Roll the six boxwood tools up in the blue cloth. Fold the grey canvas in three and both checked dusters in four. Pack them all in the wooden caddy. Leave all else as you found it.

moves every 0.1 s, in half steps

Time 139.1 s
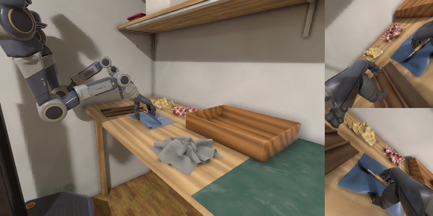C515 R478575472501600500582499558048t516522624i521586626m504585625r487586622l472586609e397546411 L449556514500600500409500459049t515485624i523421626m506421625r490460566l479461560e363547489

R493502497t499484500i500497499l501499501
R493498497t500493499l500500501
R494498495t500500499
R494498495t500505500i500499500m500499500r500493500l500494500
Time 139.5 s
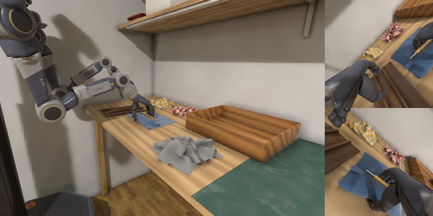C515 R476575471501600500582499558061t515507624i521582625m504583625r487584622l472586610e397547409 L449556514500600500409500459049t515485624i523421626m506421625r490460566l479461560e363548489

Rt500503500i500501500m500501500r500499500l500500499
Rm500501500r500501500
Rl500504500
hold
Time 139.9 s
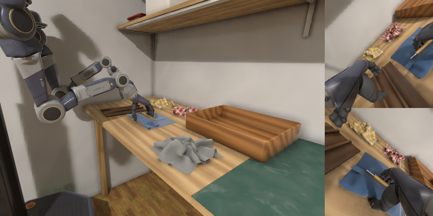C515 R476575471501600500582499558059t515510624i521583625m504584625r487583622l472586609e396547409 L449556514500600500409500459049t515485624i523421626m506421625r490460566l479461560e363548489

hold
hold
hold
hold
